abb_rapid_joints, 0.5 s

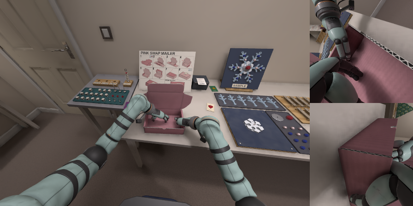R joints 28 14 -12 106 56 -76 -56, 556 -103 19, 72 -6 -70, 6 100 -3, 7, tips 12 29 104, 17 48 104, 4 49 104. L joints 48 14 -19 85 82 -99 -25, 542 28 15, 18 -1 -98, -4 100 -1, 61, tips 10 -4 105, 16 -77 105, 3 -79 105. Torso joints 192. Base. Camera 174 8 534, 70 9 -70, 10 -99 -2
T_ROB_R: MoveAbsJ [27.6,14.4,-12.4,105.9,55.6,-75.7,-56.0], vmax, fine, tool0;
T_ROB_R: g_MoveTo 7.3;
T_ROB_R: Set_thumb [12.4,28.8,104.2];
T_ROB_R: Set_index [17.1,48.2,104.1];
T_ROB_R: Set_middle [3.9,49.3,104.1];
T_ROB_L: MoveAbsJ [47.8,13.6,-18.7,84.7,81.8,-99.0,-24.5], vmax, fine, tool0;
T_ROB_L: g_MoveTo 61.4;
T_ROB_L: Set_thumb [10.0,-3.9,104.5];
T_ROB_L: Set_index [15.7,-77.3,105.4];
T_ROB_L: Set_middle [3.2,-78.5,105.4];
Set_torso [192.0];
Set_base [0.0,0.0,0.0];

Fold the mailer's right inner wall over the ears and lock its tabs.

T_ROB_R: MoveAbsJ [40.2,18.3,-11.2,102.2,78.2,-100.7,-30.8], vmax, fine, tool0;
T_ROB_R: g_MoveTo 23.1;
T_ROB_R: Set_thumb [13.6,18.0,103.9];
T_ROB_R: Set_index [17.1,59.8,105.0];
T_ROB_R: Set_middle [3.9,60.6,105.0];
T_ROB_L: MoveAbsJ [48.1,14.0,-18.9,85.0,82.1,-100.0,-23.4], vmax, fine, tool0;
T_ROB_L: g_MoveTo 66.0;
T_ROB_L: Set_thumb [12.6,0.3,104.5];
T_ROB_L: Set_index [17.3,-78.8,105.6];
T_ROB_L: Set_middle [3.2,-78.8,105.4];
Set_base [0.1,0.0,0.0];
